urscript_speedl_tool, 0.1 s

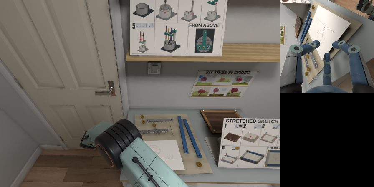R -43 692 321, 85 53 1, -53 85 -4, 35, tips 0 -30 147, 20 12 147, -20 12 147. Base. Camera 771, 0 63 78, 100 0 0

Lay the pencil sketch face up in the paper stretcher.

speedl(in_tool([-0.004, 0.070, 0.033, 0.00, 0.00, 0.00]), a=5)
rq_move(222)
set_thumb([0.000, -0.020, -0.029])
set_index([-0.087, -0.056, -0.050])
set_middle([0.087, -0.056, -0.050])
set_base([0.000, 0.000, 0.00])
